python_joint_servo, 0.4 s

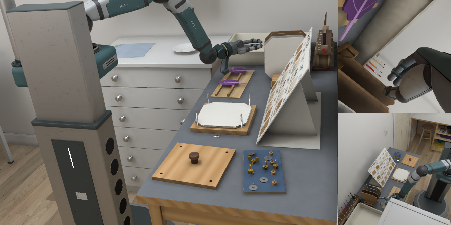R joints 46 74 81 -68 -92, 556 -567 131, 12 -99 5, 99 12 0, 13, tips 15 33 124, 21 61 125, 4 61 125. Torso joints 723. Base. Camera -1201 -844 711, 83 35 -44, 33 -94 -12
arm.servo_j([0.806, 1.295, 1.417, -1.184, -1.602])
arm.gripper.move(0.013)
arm.move_thumb(0.015, 0.033, 0.124)
arm.move_index(0.021, 0.061, 0.125)
arm.move_middle(0.004, 0.061, 0.125)
torso.move(0.723)
base.move(0.000, 0.000, 0.000)

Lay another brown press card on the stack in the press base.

arm.servo_j([0.826, 1.336, 1.301, -1.109, -1.601])
